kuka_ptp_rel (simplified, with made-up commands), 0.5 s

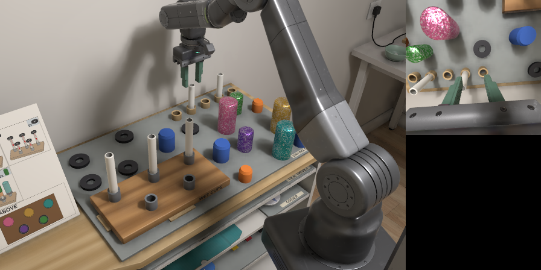R joints -19 54 58 0 69 -1, 681 145 164, 0 0 -100, -35 94 0, 41. Torso joints 532. Base. Camera -401 497 839, 74 -27 -62, -32 -95 3

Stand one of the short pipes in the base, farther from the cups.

PTP_REL {A1 2.27, A2 5.46, A3 -9.02, A4 0.00, A5 3.52, A6 -2.27}
